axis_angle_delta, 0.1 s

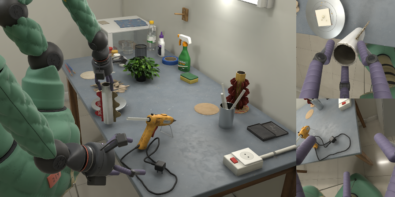R 436 -38 1000, 45 75 -48, 86 -51 1, 102. L 106 464 954, -8 35 -93, 95 -24 -18, 46. Camera 736 -713 1574, -31 83 -46, 94 35 0

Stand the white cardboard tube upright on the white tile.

right position: 0.0 0.0 0.0; rotation: 0.20 -0.98 -0.06 0.1
left position: 0.0 0.0 3.8; rotation: -0.65 0.56 0.52 0.1; gripper: 4.1
